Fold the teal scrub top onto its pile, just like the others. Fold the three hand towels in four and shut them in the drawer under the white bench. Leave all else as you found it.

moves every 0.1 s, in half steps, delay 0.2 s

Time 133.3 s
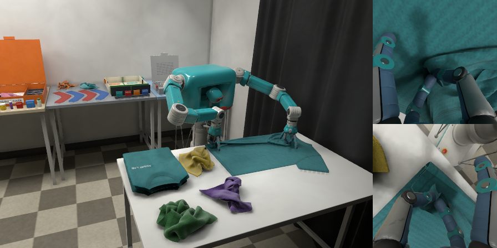C523 R550693639494599515593500537000t500493621i575500622m500506621r425500622e493628594 L675695653500600500407500463000t500506621i575500622m500494620r424500622e668631724

R505482489527500510500 L504494492
R503484490528500512500 L501494492
R503486490528500512500 L501496492
R503486493527500510500 L501498492
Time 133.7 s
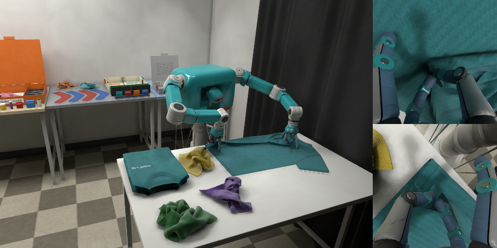C523 R551690637486593535593500537000t500493621i575500622m500506621r425500622e492628594 L676694650500600500407500463000t500506621i575500622m500494620r424500622e667631722

R503486493527500510500 L503498493
R502488496524500510500 L501498494
R500490497520500508500 L500498497
R499494498516500506500 L500498497
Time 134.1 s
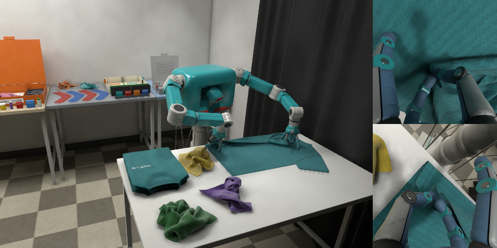C523 R552687635479581554593500537000t500493621i575500622m500506621r425500622e493630594 L677694648500600500407500463000t500506621i575500622m500494620r424500622e666631720

R500494500512500504500
R500496500507500503500
hold
hold
